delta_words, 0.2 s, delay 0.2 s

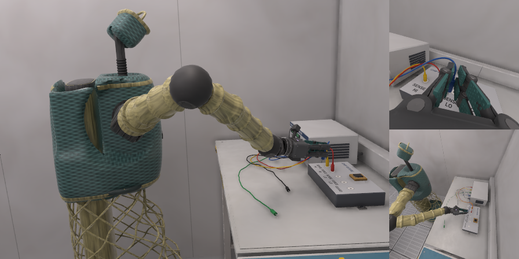R 465 429 1336, 94 20 26, 25 10 -96, 11. Base. Camera 1441, -1 24 97, 100 5 0

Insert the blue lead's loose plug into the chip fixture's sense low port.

R right 22 down 16 near 2 tipnear 4 cw 13 tipright 11 close 11 B500500500
